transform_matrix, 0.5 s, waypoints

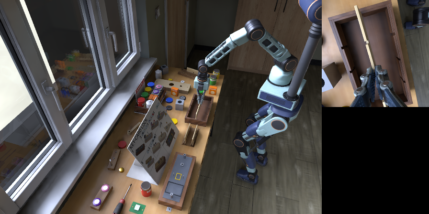R 423 338 102, -1 0 -100, -95 -30 1, 4. Base. Camera -166 1540 1214, 46 -59 -66, -80 -59 -3
matrix: 0.302 -0.953 -0.014 0.423 -0.953 -0.302 0.001 0.338 -0.005 0.014 -1.000 0.102; gripper: 0.004
base: 0.000 0.000 0.000

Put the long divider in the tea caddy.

matrix: 0.301 -0.954 -0.013 0.424 -0.954 -0.301 0.004 0.337 -0.008 0.011 -1.000 0.078; gripper: 0.000
